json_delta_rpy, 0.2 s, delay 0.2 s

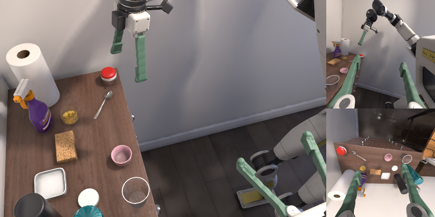R 638 -240 338, 18 11 -98, -30 95 6, 124. L 427 142 403, 5 -100 -7, -99 -6 15, 124. Camera 706 338 905, -16 -57 -80, -96 28 0

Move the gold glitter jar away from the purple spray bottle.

{"right": {"position": {"x": 29.8, "y": 14.7, "z": 0.8}, "rotation": {"roll": 0.9, "pitch": -5.8, "yaw": 4.5}}, "left": {"position": {"x": 0.0, "y": 0.1, "z": 0.0}}}
